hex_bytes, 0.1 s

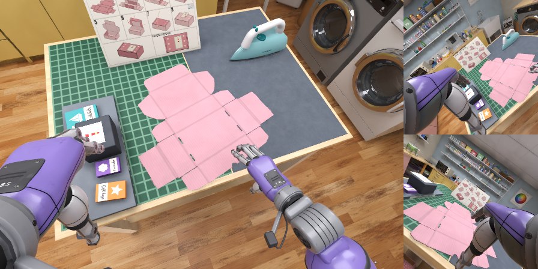R 153 560 164, -17 92 35, -41 -39 82, 96, tips 15 -12 123, 21 106 124, 4 106 125, -13 107 122. L -127 292 57, 0 100 0, 20 0 -98, 96, tips 15 12 123, 21 -106 124, 4 -106 125, -13 -107 122. Base. Camera 719, 6 90 44, 100 -6 0

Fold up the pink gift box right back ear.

80080080080080080000080080080080080080080080080080080080080080080080080080000080080080080080080080080080080080080080F7DA805
